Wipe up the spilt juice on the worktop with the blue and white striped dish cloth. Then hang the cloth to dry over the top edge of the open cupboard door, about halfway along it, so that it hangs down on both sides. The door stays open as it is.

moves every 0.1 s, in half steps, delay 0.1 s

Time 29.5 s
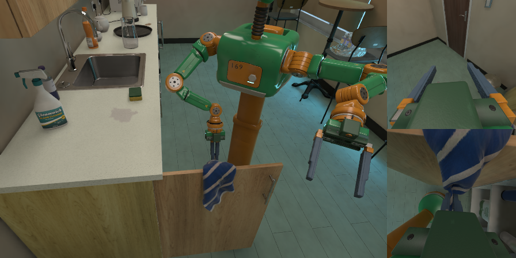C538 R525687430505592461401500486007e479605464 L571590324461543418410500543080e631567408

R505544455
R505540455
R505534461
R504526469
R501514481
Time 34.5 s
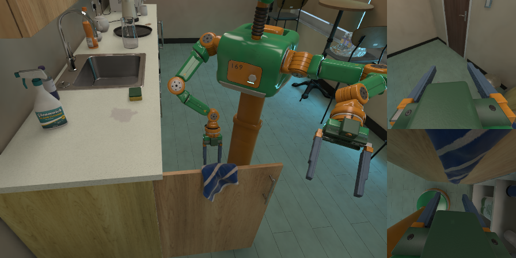C538 R523696437505593464401500486055e480610468 L571589324461543418410500543080e631567408

hold
hold
hold
hold
hold
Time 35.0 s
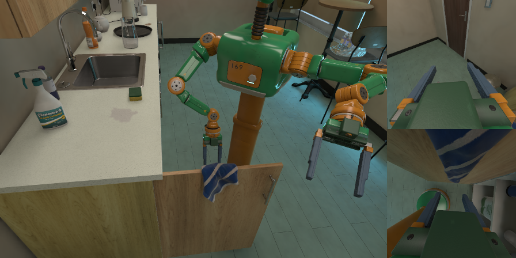C538 R523696437505593464401500486055e480610468 L571589324461543418410500543080e631567408

hold
hold
hold
hold
hold
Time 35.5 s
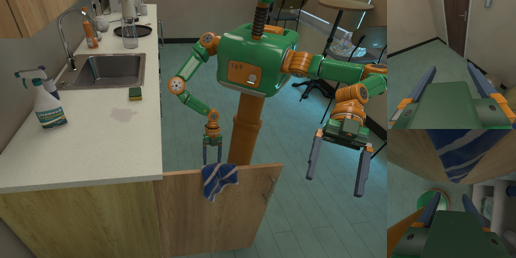C538 R523696437505593464401500486055e480610468 L571589324461543418410500543080e631567408

hold
hold
hold
hold
hold
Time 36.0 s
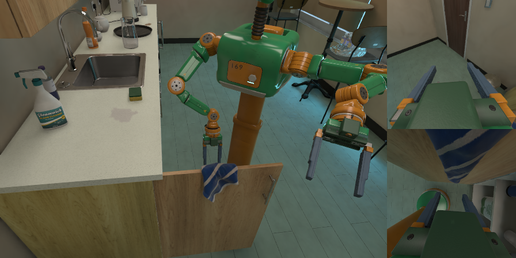C538 R523696437505593464401500486055e480610468 L571589324461543418410500543080e631567408

hold
hold
hold
hold
hold
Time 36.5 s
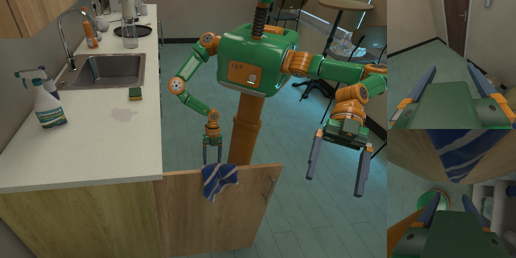C538 R523696437505593464401500486055e480610468 L571589324461543418410500543080e631567408

done
